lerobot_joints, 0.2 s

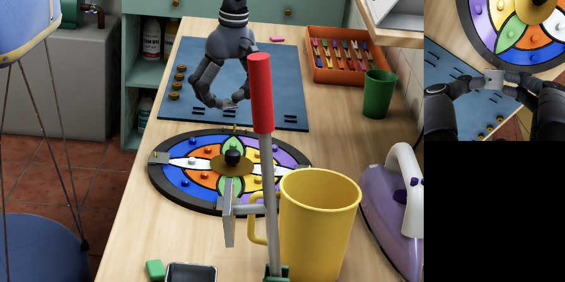R joints 122 38 -128 117 -64 14 -57, 682 -225 909, -1 0 -100, -76 -65 1, 31, tips 0 -28 159, 15 25 160, -15 25 160. Torso joints 613. Base. Camera 869 -1579 1522, -14 88 -46, 98 19 7
{"j1.pos": 121.5, "j2.pos": 38.2, "j3.pos": -127.7, "j4.pos": 117.1, "j5.pos": -64.5, "j6.pos": 14.5, "j7.pos": -56.8, "grip.pos": 20, "thumb_x.pos": 0.0, "thumb_y.pos": -27.9, "thumb_z.pos": 159.1, "index_x.pos": 15.2, "index_y.pos": 25.4, "index_z.pos": 160.1, "middle_x.pos": -15.2, "middle_y.pos": 25.4, "middle_z.pos": 160.1, "t1.pos": 612.6, "forward.pos": 0.0, "left.pos": 0.0, "turn_left.pos": 0.0}

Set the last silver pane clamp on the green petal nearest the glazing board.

{"j1.pos": 122.6, "j2.pos": 38.0, "j3.pos": -129.8, "j4.pos": 115.9, "j5.pos": -63.2, "j6.pos": 14.7, "j7.pos": -79.2, "grip.pos": 11, "thumb_x.pos": 0.0, "thumb_y.pos": -21.9, "thumb_z.pos": 156.3, "index_x.pos": 15.2, "index_y.pos": 20.9, "index_z.pos": 158.1, "middle_x.pos": -15.2, "middle_y.pos": 20.8, "middle_z.pos": 158.1, "t1.pos": 612.5, "forward.pos": 0.0, "left.pos": 0.0, "turn_left.pos": 0.0}
